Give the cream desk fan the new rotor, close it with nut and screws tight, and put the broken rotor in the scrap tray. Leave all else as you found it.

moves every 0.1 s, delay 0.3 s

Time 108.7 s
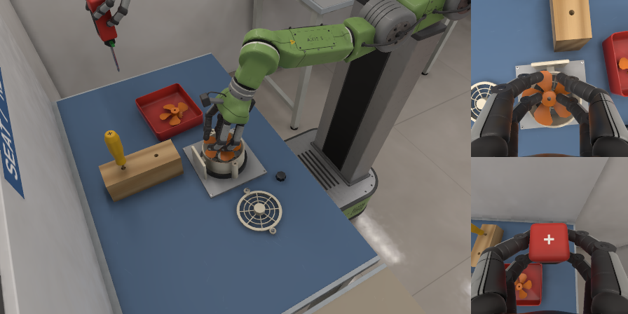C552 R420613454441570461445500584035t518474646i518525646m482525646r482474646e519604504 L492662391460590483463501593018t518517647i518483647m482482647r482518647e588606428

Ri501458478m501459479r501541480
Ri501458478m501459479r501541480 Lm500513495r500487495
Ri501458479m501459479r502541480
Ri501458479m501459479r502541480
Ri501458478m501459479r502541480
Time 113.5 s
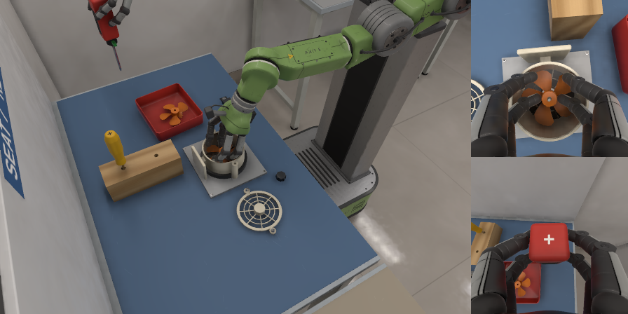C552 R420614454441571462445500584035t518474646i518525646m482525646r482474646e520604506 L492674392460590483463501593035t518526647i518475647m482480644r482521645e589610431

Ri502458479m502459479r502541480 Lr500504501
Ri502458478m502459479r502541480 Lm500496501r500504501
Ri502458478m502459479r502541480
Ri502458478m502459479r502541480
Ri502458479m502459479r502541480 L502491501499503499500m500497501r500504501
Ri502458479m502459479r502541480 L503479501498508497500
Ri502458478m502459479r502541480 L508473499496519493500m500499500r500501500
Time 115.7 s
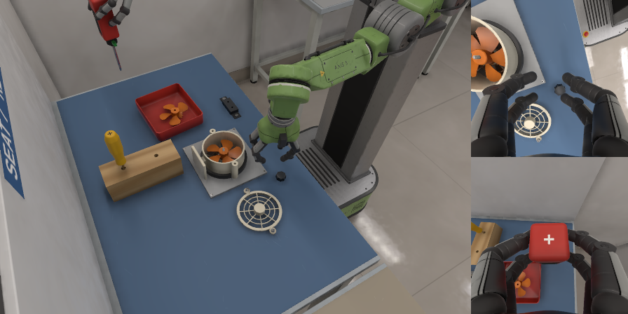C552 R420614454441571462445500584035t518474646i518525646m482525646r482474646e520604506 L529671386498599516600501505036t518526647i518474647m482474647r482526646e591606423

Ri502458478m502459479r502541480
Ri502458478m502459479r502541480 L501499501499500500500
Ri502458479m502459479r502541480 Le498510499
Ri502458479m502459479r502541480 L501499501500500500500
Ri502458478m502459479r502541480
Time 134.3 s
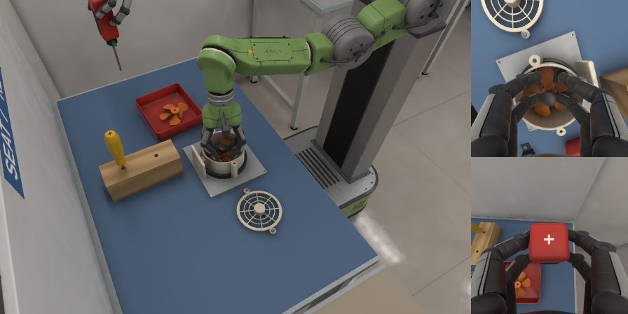C552 R420614454441571462445500584035t518474646i518525646m482525646r482474646e520604506 L496672390502598480401500488026t518522647i518479646m482482646r482518646e568615426

Ri502458478m502459479r502541480 Lm500498500r500502500
Ri502458478m502459479r502541480 Lm500497501r500503501
Ri502458478m502459479r502541480 Lm500496502r500504502
Ri502458478m502459479r502541480 Lm500496502r500504502e495517498
Ri502458478m502459479r502541480
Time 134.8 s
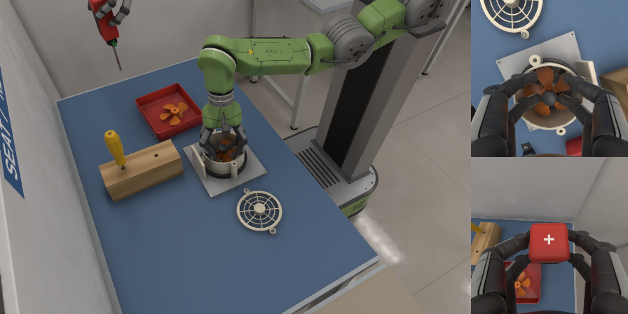C552 R420614454441571462445500584035t518474646i518525646m482525646r482474646e521604506 L496672390502598480401500488034t518525647i518475646m482480644r482520644e569615426

Ri502458478m502459479r502541480 Lm500498501
Ri502458478m502459479r502541480 L502499500500499500500
Ri502458478m502459479r502541480 L503500501500483500500
Ri502458478m502459479r502541480 L506500501500459499500
Ri502458478m502459479r502541480 L507499502500446499500
Ri502458478m502459479r502541480 L506498504500443500500
Ri502458478m502459479r502541480 L505499505499443500500
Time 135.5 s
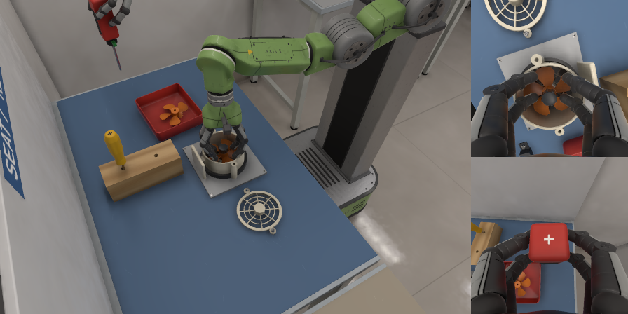C552 R420614454441571462445500584035t518474646i518525646m482525646r482474646e520604506 L496672390503598480401500483035t518525647i518475646m482475647r482525646e568615425

Ri502458478m502459479r502541480 L505499506500443500500
Ri502458478m502459479r502541480 L504498507500443500500
Ri502458478m502459479r502541480 L502498507500444500500
Ri502458478m502459479r502541480 L500499507500444500500
Ri502458478m502459479r502541480 L499499506500443500500
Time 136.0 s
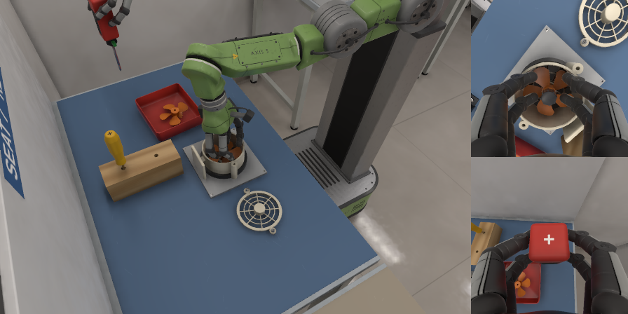C552 R420614454441571462445500584035t518474646i518525646m482525646r482474646e521604506 L499672392520598494472500404035t518525647i518474646m482475647r482525646e560604421

Ri502458478m502459479r502541480 L498499505500443500500
Ri502458478m502459479r502541480 L497499505500443500500
Ri502458478m502459479r502541480 L496499504500443500500
Ri502458478m502459479r502541480 L495499503500443501500
Ri502458478m502459479r502541480 L495499501500443501500
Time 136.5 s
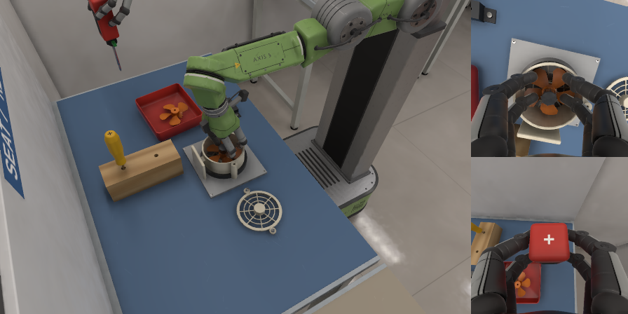C552 R420614454441571462445500584035t518474646i518525646m482525646r482474646e521604506 L499672396517598513563499422035t518525647i518474646m482475647r482525646e559596417

Ri502458478m502459479r502541480 L495499499500444500500
Ri502458478m502459479r502541480 L495499498500444500500
Ri502458478m502459479r502541480 L496500497500444500500
Ri502458478m502459479r502541480 L497500496500443500500
Ri502458478m502459479r502541480 L497499495500443500500
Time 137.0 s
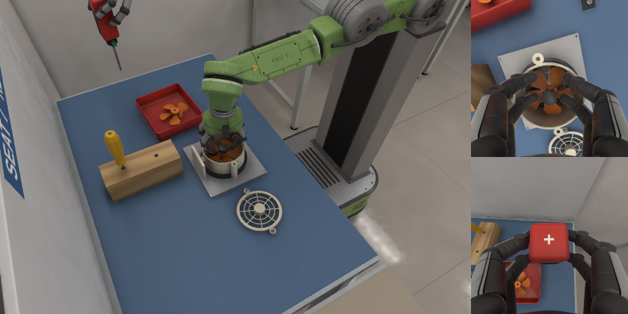C552 R420614454441571461445500584035t518474646i518525646m482525646r482474646e521604506 L494672397494598520595500530035t518525647i518474646m482475647r482525646e567595418

Ri502458478m502459479r502541480 L499499495499444500500
Ri502458478m502459479r502541480 L500500494499443500500
Ri502458478m502459479r502541480 L501499494499443501500
Ri502458478m502459479r502541480 L503499494499444500500
Ri502458478m502459479r502541480 L504499495500448500500
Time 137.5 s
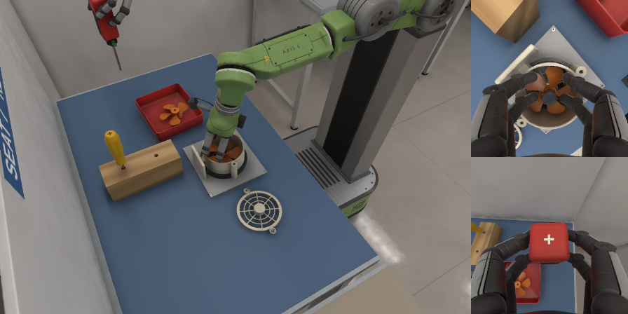C552 R420614454441571462445500584035t518474646i518525646m482525646r482474646e520604506 L492672394481598504519500598035t518525647i518474646m482475647r482525646e573594422

Ri502458478m502459479r502541480 L504499496500454500500t500499500m500501500
Ri502458478m502459479r502541480 L504499498499470500500t500493500i500506500m500505500r500494500
Ri502458478m502459479r502541480 L503499500499488500500t500495500i500510500r500491500
Ri502458478m502459479r502541480 L502499500t500495500i500506500m500505500r500496500
Ri502458478m502459479r502541480 Lt500495500i500504500m500505500r500496500
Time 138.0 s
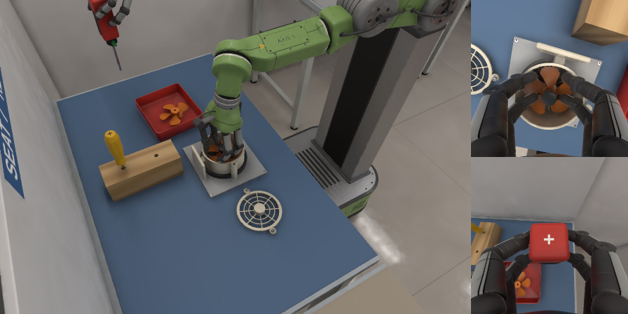C552 R420614454441571462445500584035t518474646i518525646m482525646r482474646e520604506 L493672391485598487433500574035t518525647i518474646m482475647r482525646e573594425

Ri502458478m502459479r502541480 Li500503500m500505500r500501500
Ri502458478m502459479r502541480 Lt500498499i500504499m500504499r500495499
Ri502458478m502459479r502541480 Lt500497498i500508497m500509497r500490497
Ri502458478m502459479r502541480 Lt500494497i500511496m500513495r500485495
Ri502458478m502459479r502541480 Li500509496m500512495
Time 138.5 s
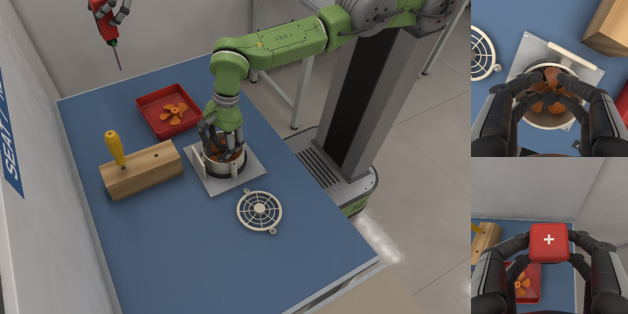C552 R420614454441571462445500584035t518474646i518525646m482525646r482474646e520604506 L493672390488598484421500561018t518517647i518483646m482481647r482520647e572594426

Ri502458478m502459479r502541480 Lr500487495
Ri502458478m502459479r502541480 Li500502499
Ri502458478m502459479r502541480
Ri502458478m502459479r502541480 L500499502500512500500
Ri502458478m502459479r502541480 L499499503500530500500
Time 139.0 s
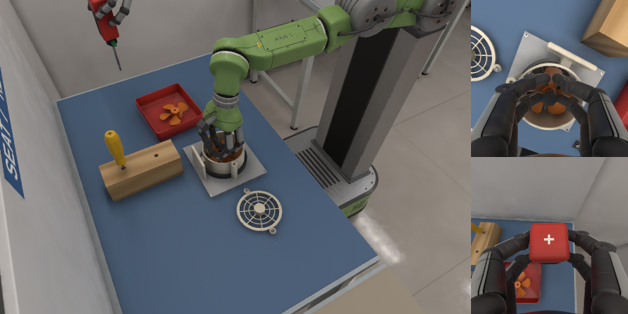C552 R420614454441571462445500584035t518474646i518525646m482525646r482474646e520604506 L493672390488598484421500561000t518510644i518494642m482482646r482518646e572594426

Ri502458478m502459479r502541480 L499499505501544500500
Ri502458478m502459479r502541480 L499499506501552501500
Ri502458478m502459479r502541480 L500499506500555501500
Ri502458478m502459479r502541480 L501499507500557500500
Ri502458478m502459479r502541480 L502499507501558500500
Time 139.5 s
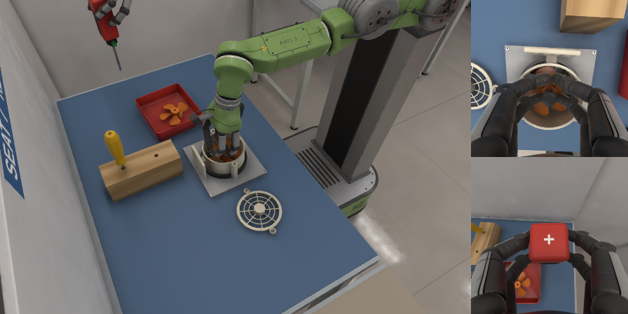C552 R420614454441571462445500584035t518474646i518525646m482525646r482474646e520604506 L492672392483598490451500587000t518510643i518495642m482482646r482518646e574595425

Ri502458478m502459479r502541480 L504499506501557500500
Ri502458478m502459479r502541480 L505499505500557500500
Ri502458478m502459479r502541480 L506499504500557500500
Ri502458478m502459479r502541480 L507499503501557500500
Ri502458478m502459479r502541480 L508499502501557500500
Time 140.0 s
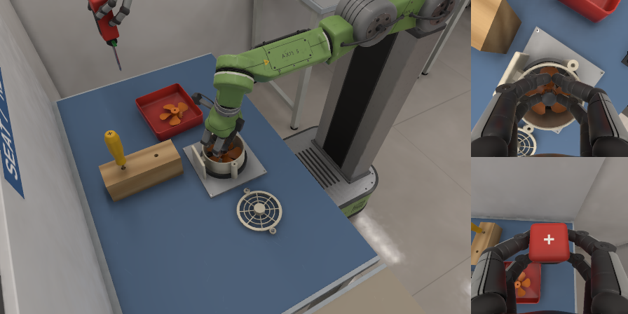C552 R420614454441571462445500584035t518474646i518525646m482525646r482474646e520604506 L492672396484598513561500579000t518510643i518495642m482482646r482518646e572597421

Ri502458478m502459479r502541480 L508498501500557500500
Ri502458478m502459479r502541480 L508499500500556500500
Ri502458478m502459479r502541480 L507499498500556500500
Ri502458478m502459479r502541480 L507499497500557500500
Ri502458478m502459479r502541480 L506498495500557500500
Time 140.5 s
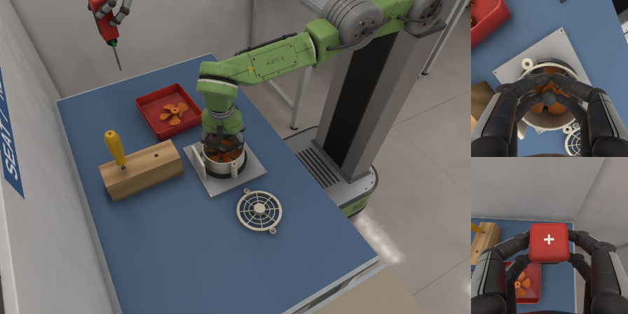C552 R420614454441571462445499584035t518474646i518525646m482525646r482474646e521604506 L496672398504598520599500483000t518510643i518495642m482482646r482518646e564597417

Ri502458478m502459479r502541480 L505499495500557500500
Ri502458478m502459479r502541480 L503499494500557500500
Ri502458478m502459479r502541480 L502499494500556500500
Ri502458478m502459479r502541480 L501499494500556501500
Ri502458478m502459479r502541480 L500499494500557501500
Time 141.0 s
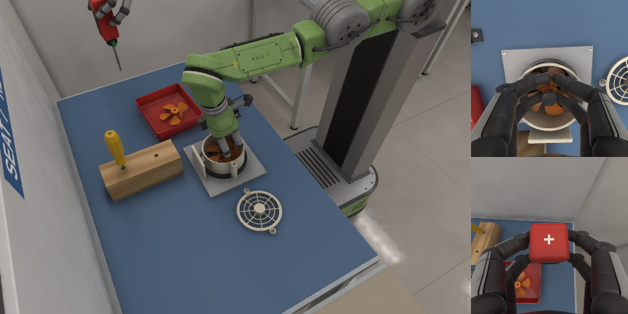C552 R420614454441571462445500584035t518474646i518525646m482525646r482474646e521604506 L499672395520598507531500405000t518510643i518495642m482482646r482518646e559599418

Ri502458478m502459479r502541480 L498499494500557500500
Ri502458478m502459479r502541480 L497499495500557500500
Ri502458478m502459479r502541480 L496499497500557501500
Ri502458478m502459479r502541480 L496499498500556501500r500488496
Ri502458478m502459479r502541480 L497499499500540500500t500502501i500497502m500509497r500491497
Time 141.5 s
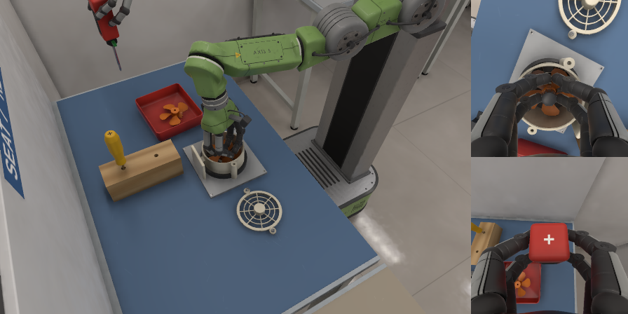C552 R420614454441571462445500584035t518474646i518525646m482525646r482474646e521604506 L499672391517598488440501420000t518510643i518495642m482482646r482518646e562607423

Ri502458478m502459479r502541480 L499499500499517500500t500508502i500489503m500501499r500499499
Ri502458478m502459479r502541480 L501499500t500514503i500482504m500494500r500506500
Ri502458478m502459479r502541480 Lt500513502i500483503m500493500r500508500
Ri502458478m502459479r502541480 Lm500493501r500508501
Ri502458478m502459479r502541480 Lm500496501r500504501
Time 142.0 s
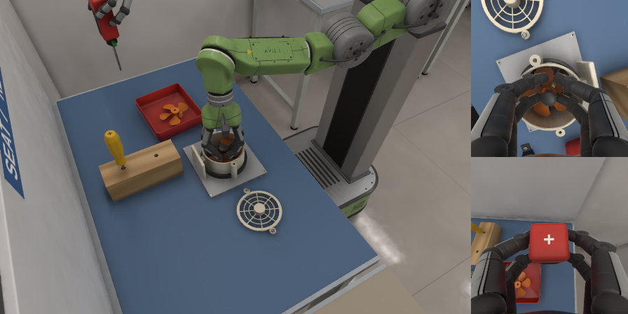C552 R420614454441571462445500584035t518474646i518525646m482525646r482474646e520604506 L496672390503598479401500487010t518515645i518489644m482481646r482518646e568615426

Ri502458478m502459479r502541480 Lm500499500
Ri502458478m502459479r502541480
Ri502458478m502459479r502541480
Ri502458478m502459479r502541480
Ri502458478m502459479r502541480 Lt501501501
Ri502458478m502459479r502541480
Ri502458478m502459479r502541480 Lt501502501
Ri502458478m502459479r502541480
Ri502458478m502459479r502541480 Lt500502500
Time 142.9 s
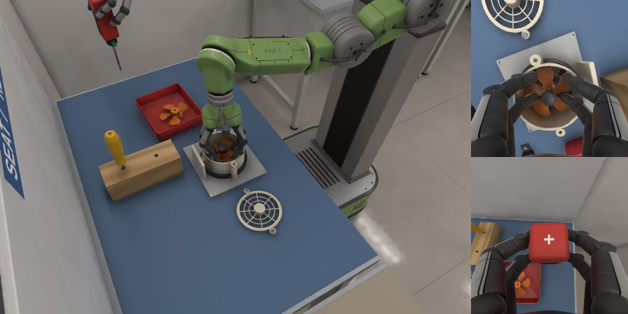C552 R420614454441571462445500584035t518474646i518525646m482525646r482474646e520604506 L496672390503598479401500487034t518525647i518475646m482475646r482526647e568615426

Ri502458478m502459479r502541480 L503499500501486500500
Ri502458478m502459479r502541480 L505499501501464500500
Ri502458478m502459479r502541480 L506499502500450500500
Ri502458478m502459479r502541480 L506499503500446500500t500501500
Ri502458478m502459479r502541480 L506498504500446500500
Ri502458478m502459479r502541480 L505498505500447500500
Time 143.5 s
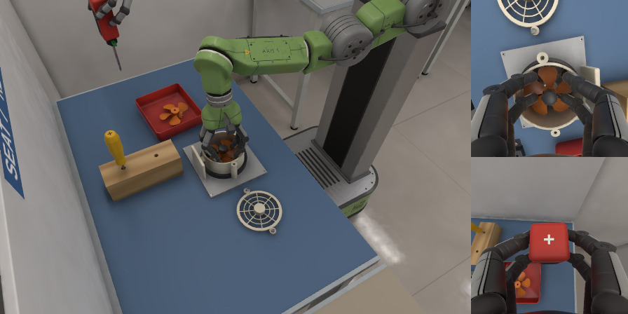C552 R420614454441571462445500584035t518474646i518525646m482525646r482474646e520604506 L497672390508598481407500462035t519526647i518475646m482475646r482526647e566612425

Ri502458478m502459479r502541480 L504499506500447500500
Ri502458478m502459479r502541480 L503499506500447499500t500499500
Ri502458478m502459479r502541480 L501499506500447499500e493489490
Ri502458478m502459479r502541480 L500499507500448500500e498496492
Ri502458478m502459479r502541480 L499499506500447500500e503501493
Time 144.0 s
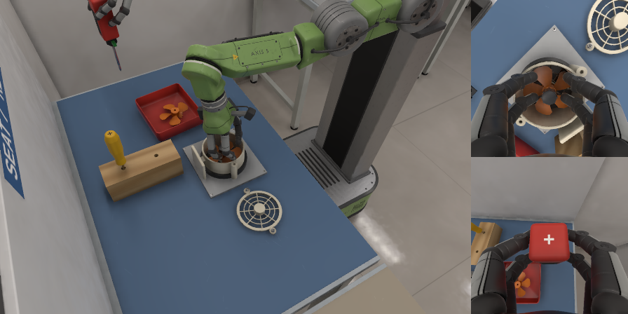C552 R420614454441571462445500584035t518474646i518525646m482525646r482474646e521604506 L499672393520598497483500401036t519527647i518475646m482475646r482526647e560603421

Ri502458478m502459479r502541480 L498499505500447500500e505502494
Ri502458478m502459479r502541480 L498500504501447500500
Ri502458478m502459479r502541480 L496499503500447500500
Ri502458478m502459479r502541480 L496499503500451500500e511504500
Ri502458478m502459479r502541480 L496499501500456501500r500499500e511509501
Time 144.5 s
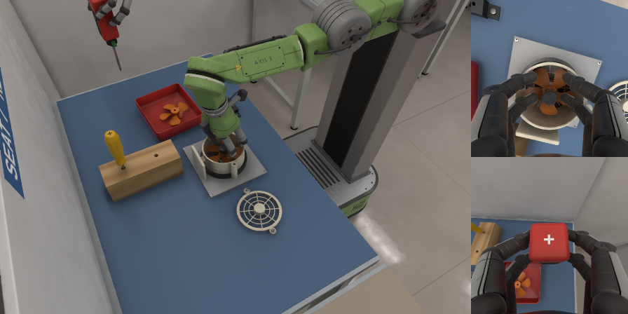C552 R420614454441571462445500584035t518474646i518525646m482525646r482474646e521604506 L498672397514598515574500433035t519525647i518475646m482475646r482526647e560601417

Ri502458478m502459479r502541480 L497499500500469500500t500495500i500504500m500504500r500494500e508506501
Ri502458478m502459479r502541480 L500499501500486500500
Ri502458478m502459479r502541480 Lt500495500i500504500m500504500r500494500
Ri502458478m502459479r502541480 Lt500495500i500504500m500504500r500495500
Ri502458478m502459479r502541480 Li500504500m500504500
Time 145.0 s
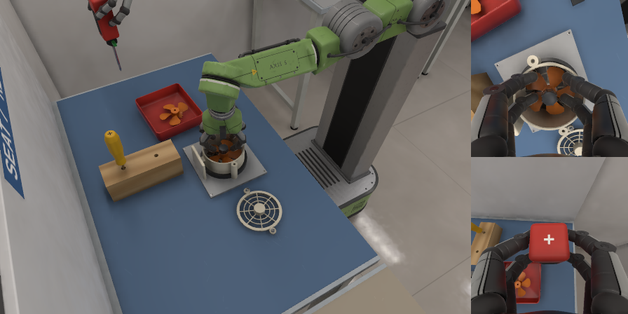C552 R420614454441571461445500584035t518474646i518525646m482525646r482474646e520604506 L495672398498598521599500510033t519524647i518475646m482475646r482525647e566602418

Ri502458478m502459479r502541480 L501499500t500499500i500500501m500500501r500498499
Ri502458478m502459479r502541480 Lt500490496i500515495m500515495r500482493
Ri502458478m502459479r502541480 Lt500482492i500526488m500527488r500471486
Ri502458478m502459479r502541480 Lt500485493i500523489m500525489r500473488
Ri502458478m502459479r502541480 Lt500509504i500490505m500501501r500500501
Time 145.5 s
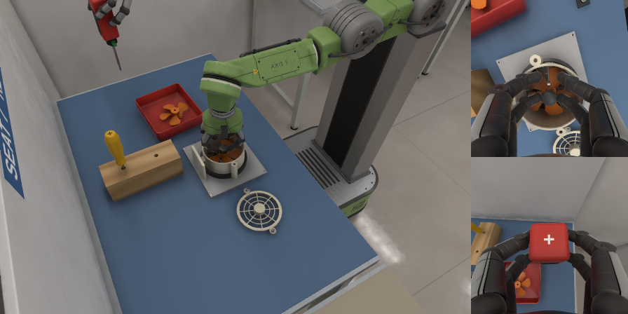C552 R420614454441571462445500584035t518474646i518525646m482525646r482474646e520604506 L495672398497598521599500513021t519517647i518481646m482480647r482520647e566602418

Ri502458478m502459479r502541480 Li500488506
Ri502458478m502459479r502541480 Lt500509504r500499500
Ri502458478m502459479r502541480 L503500500500509500500t500503501
Ri502458478m502459479r502541480 L504500500500523500500r500497499
Ri502458478m502459479r502541480 L506500500500538500500i500499500r500496499
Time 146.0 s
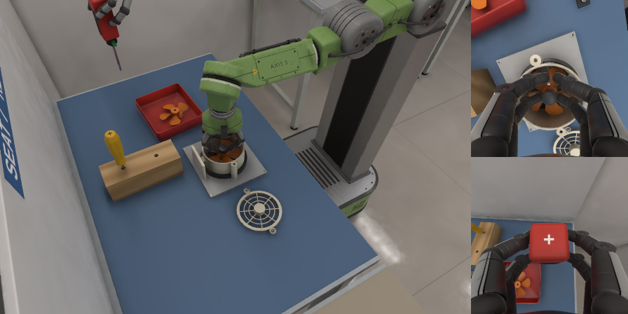C552 R420614454441571462445500584035t518474646i518525646m482525646r482474646e520604506 L495672398497598521599500513003t519511644i518492643m482482647r482519647e566602418

Ri502458478m502459479r502541480 L507500499500549500500m500503499
Ri502458478m502459479r502541480 L507499497500554500500
Ri502458478m502459479r502541480 L506499496500555500500m500504499r500495499
Ri502458478m502459479r502541480 L505499496500555500500r500495498
Ri502458478m502459479r502541480 L504499495500556500500m500504498
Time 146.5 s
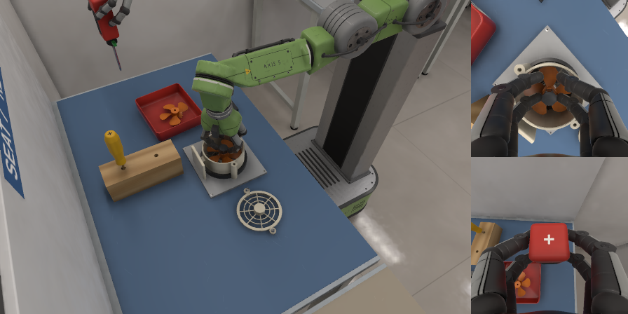C552 R420614454441571462445499584035t518474646i518525646m482525646r482474646e520604506 L497672397508598519592500461017t519517647i518484647m482481647r482519647e562602417

Ri502458478m502459479r502541480 L503499494500556501500m500505498r500494498
Ri502458478m502459479r502541480 L502499494500556501500
Ri502458478m502459479r502541480 L500499494500555500500r500494498
Ri502458478m502459479r502541480 L499499494500555500500t500499500m500504498r500495498
Ri502458478m502459479r502541480 L499499496500541500500t500497499i500503499m500505498
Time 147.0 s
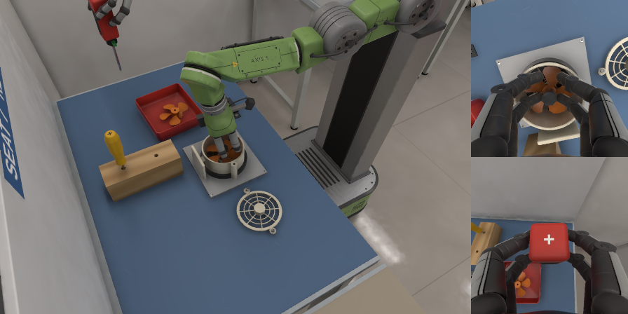C552 R420614454441571462445500584035t518474646i518525646m482525646r482474646e520604506 L500672394520598503511501401018t519517647i518483647m482481647r482519647e559605420

Ri502458478m502459479r502541480 L501499499499518500500t500492497i500511496m500513496r500488496
Ri502458478m502459479r502541480 L501499500t500487495i500519492m500521492r500480492
Ri502458478m502459479r502541480 L501499500500500501500t500486494i500520491m500525490r500476490
Ri502458478m502459479r502541480 Lt500492496i500512494m500523490r500478490
Ri502458478m502459479r502541480 Lt500507503i500490504m500504500r500497500
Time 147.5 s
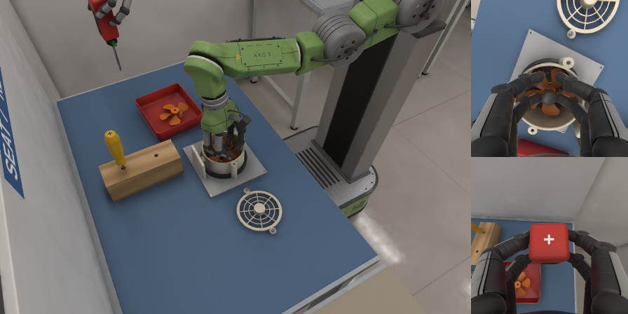C552 R420614454441571462445500584035t518474646i518525646m482525646r482474646e520604506 L499672391517598487438501422011t519513646i518487645m482481647r482518646e562612423

Ri502458478m502459479r502541480 Lt500508503
Ri502458478m502459479r502541480 Lt500507503i500490504m500505500r500496500
Ri502458478m502459479r502541480 Lt500503501i500495502m500507499
Ri502458478m502459479r502541480 Lm500508498r500494499
Ri502458478m502459479r502541480 Lm500509498r500493499
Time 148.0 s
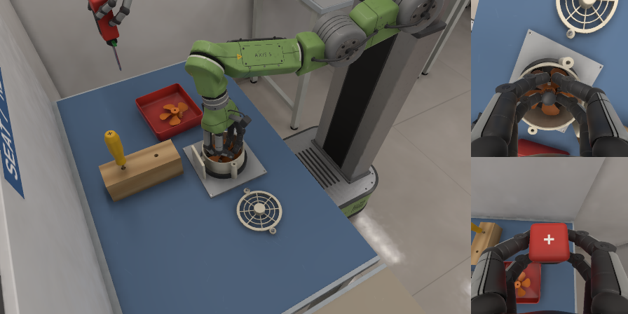C552 R420614454441571462445500584035t518474646i518525646m482525646r482474646e520604506 L499672391516598487438500422006t519512645i518490644m482481647r482518647e562612423

Ri502458478m502459479r502541480
Ri502458478m502459479r502541480 Lm500510497r500492498
Ri502458478m502459479r502541480 L501500500500506500500m500511497
Ri502458478m502459479r502541480 L500501500500515500500m500512496r500491497
Rt499530485i502458478m502459479r502541480 L500501499500521500500
Ri502458478m502459479r502541480 L500501499500523500500m500513496r500490496
Ri502458478m502459479r502541480 L499501499500523500500
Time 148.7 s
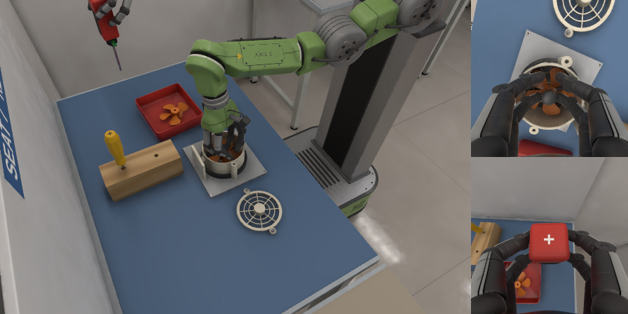C552 R420614454441571462445500584035t518474646i518525646m482525646r482474646e520604506 L498672391515598486433500426014t519515646i518485646m482482648r482518648e563612423

Ri502458479m502458479r502541480 L499501499500522500500m500514495r500488495
Ri502458479m502458479r502541480 L499501499499522500500r500487495
Rt501530486i502458479m502458479r502541480 L499501499499523500500m500515495r500486495
Ri502458479m502458479r502541480 L499501499500523500500m500515494
Ri502458479m502458479r502541480 L499501498500523500500m500516494r500485494
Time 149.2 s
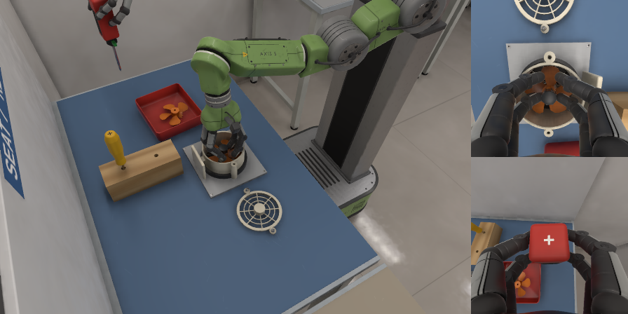C552 R420614454441571462445500584035t517474645i518525646m482525646r482474646e520604506 L497672390508598482409500459014t519515646i518485646m482482648r482519648e565616425

Ri502458478m502458479r502541480 L500500498500517500500m500517494r500484494
Ri502458478m502459479r502541480 Lt500501500i500498500m500515494r500486494
Ri502458478m502459479r502541480 L501500496t500507500i500493500m500509495r500493495
Ri502458479m502458479r502541480 Lt500511500i500489500m500503496r500498496
Ri502458479m502458479r502541480 Lt500509500i500491500m500502496r500499496
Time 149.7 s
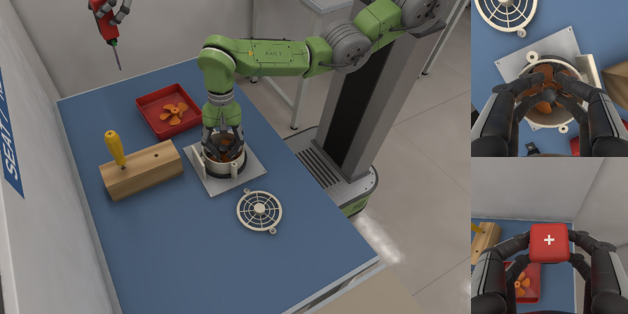C552 R420614454441571461445500584035t518474645i518525646m482525646r482474646e520604506 L496673391502598480400501495014t519515646i518485646m482483647r482517647e568619426

Ri502458478m502458479r502541480 Lm500501498r500500498
Ri502458478m502458479r502541480 Lm500501499r500501499
Ri502458479m502458479r502541480 Lm500499500r500502500
Ri502458479m502458479r502541480 Lr500503501
Ri502458478m502458478r502541480 Lm500498501r500503502
Ri502458478m502458478r502541480 Lm500498501r500503502
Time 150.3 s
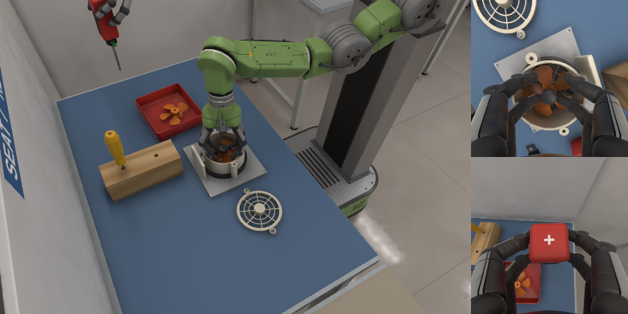C552 R420614454441571461445500584035t518474645i518525646m482525646r482474646e520604506 L496673390502598480400501495035t519525646i518475646m482481644r482519644e568619426

Ri502458478m502458478r502541480 Lm500497502r500503502
Ri502458479m502458479r502541480 Lm500497502
Ri502458479m502458479r502541480 L502492500500497502500m500497501
Ri502458478m502458478r502541480 L504482499499491504500r500501500
Ri502458478m502458478r502541480 L508480496499478507500
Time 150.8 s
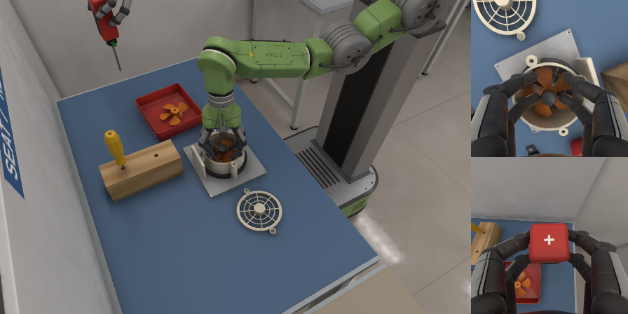C552 R420614454441571462445500584035t518474645i518525646m482525646r482474646e520604506 L496673390502598480400500495035t519526646i518475646m482477646r482524646e568619426

Ri502458478m502458478r502541480 L513484493500464512500
Ri502458478m502458478r502541480 L517490490501456515500
Ri502458478m502458478r502541480 L517494489501454516500
Ri502458478m502458478r502541480 L515497491502454516500
Ri502458478m502458478r502541480 L514500492504454516500
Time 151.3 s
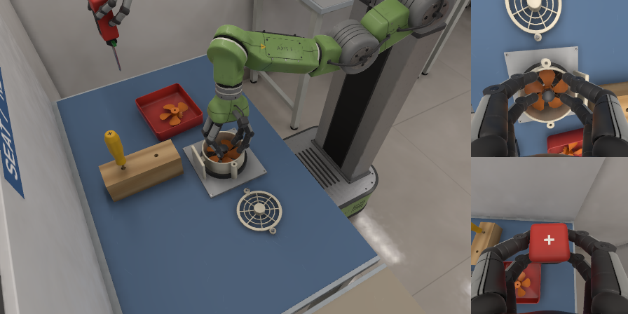C552 R420614454441571461445500584035t518474645i518525646m482525646r482474646e520604506 L499665387496598478412486455035t519526646i518475646m482475646r482525646e573619426

Ri502458478m502458478r502541480 L513502494505454517500
Ri502458478m502458478r502541480 L511502494505454517500
Ri502458478m502458478r502541480 L509501495506455517500
Ri502458478m502458478r502541480 L508502496508455517500
Ri502458478m502458478r502541480 L507502495509455518500
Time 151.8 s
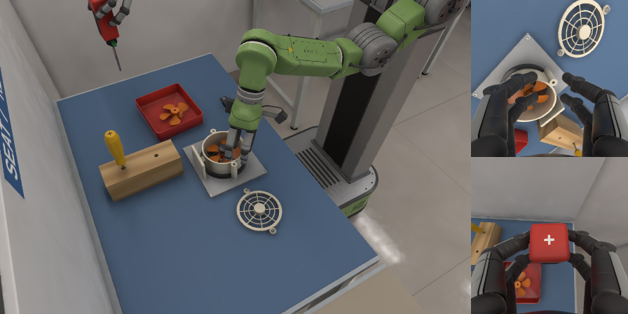C552 R420614454441571462445500584035t518474645i518525646m482525646r482474646e520604506 L506665383485596476485474405035t519526646i518475646m482475646r482525646e584622428

Ri502458478m502458478r502541480 L505503495510456518500
Ri502458478m502458478r502541480 L504502494510456518500
Ri502458478m502458478r502541480 L503501493511456518500m500499500
Ri502458478m502458478r502541480 L502501493513457519500
Ri502458478m502458478r502541480 L502501492514457519500
